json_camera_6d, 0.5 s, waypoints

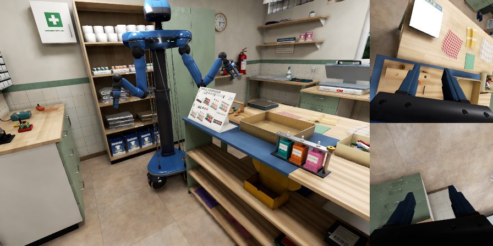R -554 -130 1441, -10 99 8, 49 12 -86, 69. L 483 -441 1694, 61 77 16, 45 -18 -87, 46. Base. Camera 555, -5 -93 -36
{"right": {"position": [-0.554, -0.130, 1.441], "rotation": [0.867, 0.046, 0.496, 0.488, 0.119, -0.865], "gripper": 0.069}, "left": {"position": [0.483, -0.441, 1.694], "rotation": [0.647, -0.609, 0.460, 0.452, -0.180, -0.874], "gripper": 0.046}, "base": [0.000, 0.000, 0.000]}

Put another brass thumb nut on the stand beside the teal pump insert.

{"right": {"position": [-0.555, -0.129, 1.440], "rotation": [0.867, 0.044, 0.496, 0.488, 0.119, -0.865], "gripper": 0.069}, "left": {"position": [0.481, -0.441, 1.692], "rotation": [0.646, -0.610, 0.458, 0.451, -0.179, -0.874], "gripper": 0.046}, "base": [-0.007, 0.020, -0.001]}
